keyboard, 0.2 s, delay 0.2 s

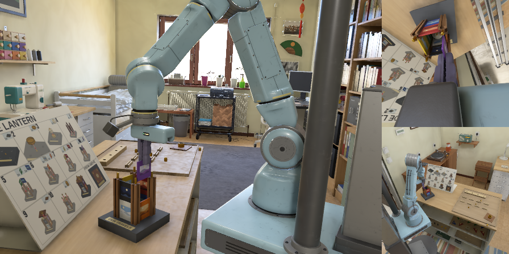R -105 230 733, 0 100 0, 84 0 -54, 2. Base. Camera 413, 1 19 98, 100 -4 0

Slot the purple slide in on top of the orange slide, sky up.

> f2 x2
